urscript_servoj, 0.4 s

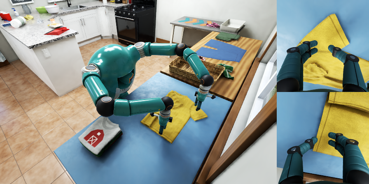R joints 112 49 -84 84 95 -81 -52, 566 -105 827, 0 -2 -100, -37 93 -1, 28, tips 0 -23 146, 12 22 147, -12 22 146. L joints 120 51 -104 63 -68 73 -36, 647 214 831, 1 0 -100, 37 -93 0, 28, tips 0 23 145, 12 -22 146, -12 -22 147. Torso joints 388. Base. Camera 799 -546 1574, -52 54 -66, 74 68 -3
servoj([1.9600, 0.8531, -1.4746, 1.4710, 1.6552, -1.4181, -0.9114]) # right
rq_move(198) # right
set_thumb([0.000, -0.023, 0.146]) # right
set_index([0.012, 0.022, 0.147]) # right
set_middle([-0.012, 0.022, 0.146]) # right
servoj([2.0912, 0.8917, -1.8159, 1.0923, -1.1920, 1.2734, -0.6241]) # left
rq_move(199) # left
set_thumb([0.000, 0.023, 0.145]) # left
set_index([0.012, -0.022, 0.146]) # left
set_middle([-0.012, -0.022, 0.147]) # left
set_torso([0.388])
set_base([0.000, 0.000, 0.0000])

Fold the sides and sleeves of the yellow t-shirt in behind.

servoj([1.9852, 0.8346, -1.5080, 1.4161, 1.6794, -1.4016, -0.6378]) # right
rq_move(197) # right
set_thumb([0.000, -0.023, 0.145]) # right
servoj([2.0884, 0.8595, -1.8166, 1.0155, -1.1718, 1.2875, -0.9762]) # left
set_torso([0.387])
